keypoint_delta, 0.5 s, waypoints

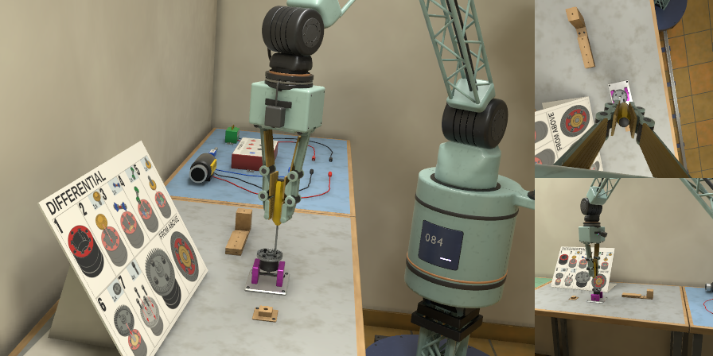R 53 417 1249, 0 100 -1, 90 0 -44, 21. Base. Camera 584, 2 28 96, 100 -7 0

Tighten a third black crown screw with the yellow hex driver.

R500497498517500479483501526 B500500500
